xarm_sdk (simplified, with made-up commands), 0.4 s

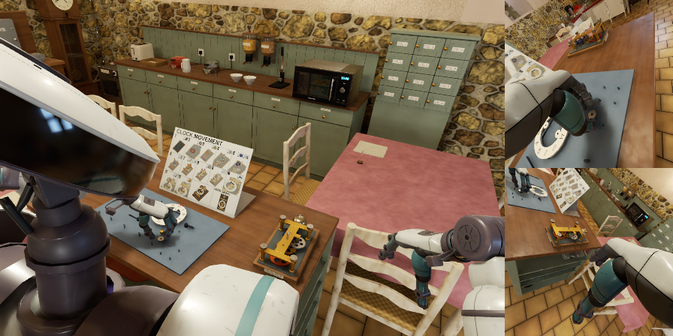R 496 -456 251, 0 0 -100, 87 50 -1, 119, tips 21 -14 152, 30 130 154, 6 130 155. L 610 316 45, 2 -3 -100, -48 88 -3, 31, tips 21 -32 153, 34 -83 155, 9 -84 154. Base. Camera -108 -245 837, 83 25 -50, 30 -95 3
right.set_servo_cartesian([495.6, -455.8, 250.8, -179.7, 0.1, 119.9])
right.set_gripper_position(850)
right.move_thumb(21.3, -13.6, 151.9)
right.move_index(29.9, 129.6, 153.6)
right.move_middle(5.7, 130.3, 154.5)
left.set_servo_cartesian([609.6, 316.1, 45.2, -178.1, 0.0, -151.4])
left.set_gripper_position(219)
left.move_thumb(21.5, -32.4, 153.5)
left.move_index(33.6, -83.2, 154.9)
left.move_middle(8.6, -83.5, 154.2)
base.move(0.0, 0.0, 0.0)

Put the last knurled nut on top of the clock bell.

right.set_servo_cartesian([495.4, -455.6, 250.9, -179.7, 0.1, 119.9])
right.move_thumb(21.2, -13.5, 151.9)
right.move_index(30.0, 129.5, 153.6)
left.set_servo_cartesian([610.1, 315.7, 41.2, -178.1, 0.2, -151.5])
left.set_gripper_position(218)
left.move_thumb(21.9, -32.7, 153.5)
left.move_index(33.6, -83.3, 154.9)
left.move_middle(8.6, -83.6, 154.2)
base.move(0.0, 0.2, 0.0)
